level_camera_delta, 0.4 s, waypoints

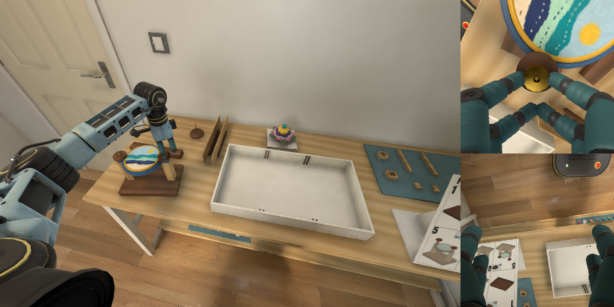R 425 309 35, 0 100 0, -94 0 34, 112, tips 19 -66 131, 19 66 131, -19 66 131, -19 -66 131. L -227 501 500, 0 100 0, -43 0 90, 20, tips 19 17 131, 19 -19 131, -19 -6 126, -19 6 127. Base. Head 20 46. Camera 680, 0 72 70, 100 0 0

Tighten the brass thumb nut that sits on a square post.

R500500500 L498500481500627500485t500487495i500521492m500507497r500493497 B500500500 E500500
